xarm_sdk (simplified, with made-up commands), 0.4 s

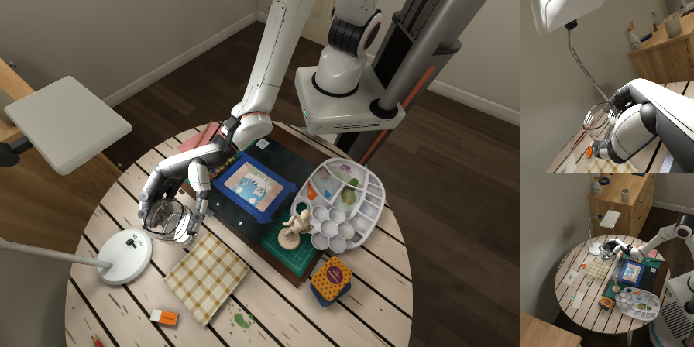R 580 498 154, 24 90 -37, 97 -26 0, 73, tips 22 20 177, 29 113 178, 6 114 178, -18 114 173, -39 111 155. Camera 402 651 596, -5 -50 -86, -99 10 0
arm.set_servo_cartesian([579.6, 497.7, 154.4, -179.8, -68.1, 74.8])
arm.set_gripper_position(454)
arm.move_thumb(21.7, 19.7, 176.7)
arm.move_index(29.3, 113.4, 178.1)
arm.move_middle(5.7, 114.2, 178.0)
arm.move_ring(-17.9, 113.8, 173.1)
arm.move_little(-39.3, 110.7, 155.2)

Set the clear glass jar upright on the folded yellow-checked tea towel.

arm.set_servo_cartesian([540.7, 571.8, 135.3, -179.6, -68.6, 83.8])
arm.set_gripper_position(363)
arm.move_thumb(24.4, 58.7, 168.7)
arm.move_index(28.8, 91.9, 175.2)
arm.move_middle(5.7, 101.8, 175.8)
arm.move_ring(-16.8, 108.7, 171.9)
arm.move_little(-39.3, 110.6, 155.2)
